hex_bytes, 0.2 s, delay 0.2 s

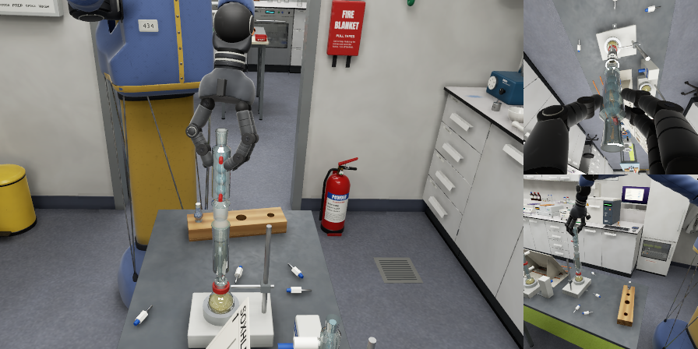R -68 378 776, -7 93 -36, 98 0 -20, 26, tips 0 -24 176, 15 26 178, -15 22 177. Camera 838, 2 47 88, 100 -4 0

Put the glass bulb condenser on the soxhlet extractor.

80880181F7F98137F2EC7800800800800800800800800800
